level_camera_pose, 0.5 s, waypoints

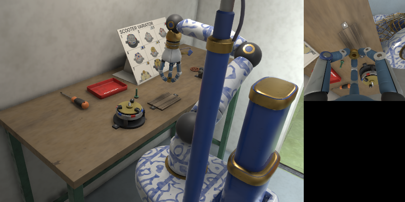R 111 542 1155, 0 100 2, -15 2 -99, 23, tips 0 -21 146, 17 9 147, -16 9 146. Base. Camera 667, 3 50 86, 100 -6 0
R528636539500600502485502401023t500500500i500500500m500500500 B500500500

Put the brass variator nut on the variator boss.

R492636502499600500541501409008t500508497i489493495m510494495
